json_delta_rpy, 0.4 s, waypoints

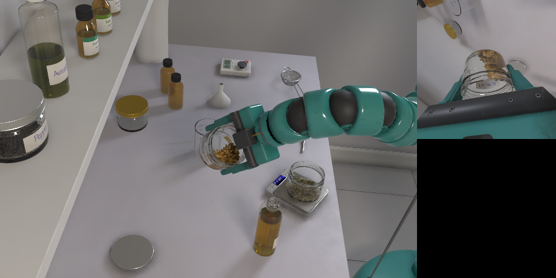R 677 -387 987, 29 -67 -68, 14 73 -67, 84. Camera 1225 169 1665, -52 -56 -64, -76 64 5

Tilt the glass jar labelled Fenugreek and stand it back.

{"arm": {"position": {"x": 6.6, "y": 3.0, "z": -99.5}, "rotation": {"roll": 23.2, "pitch": -4.0, "yaw": -0.4}, "grip": 0.61}}
